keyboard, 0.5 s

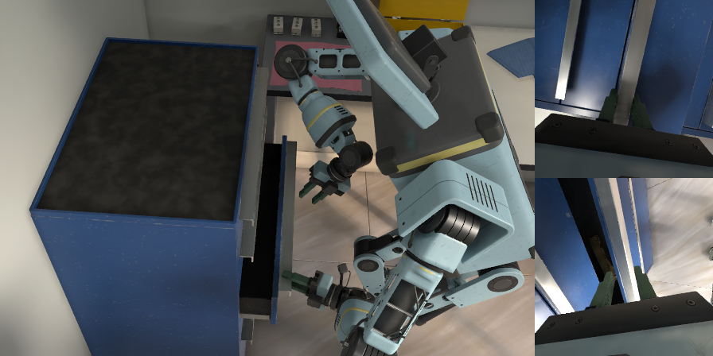R 152 1252 1094, -53 85 4, 84 53 -4, 36. L 86 1338 871, -92 -1 40, -1 100 0, 24. Base. Camera 1961, 2 73 68, 100 -3 0

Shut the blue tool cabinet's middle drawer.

L> a74 w4 x12
